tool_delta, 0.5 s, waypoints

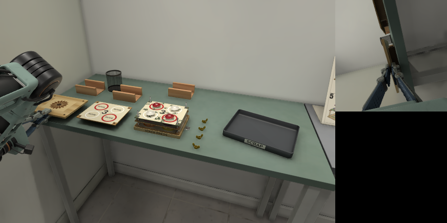R -467 450 738, 30 -2 95, 0 100 2, 7. Base. Camera 478, 1 51 86, 100 -1 0

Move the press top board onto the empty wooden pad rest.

R501500500501500500515 B500500500
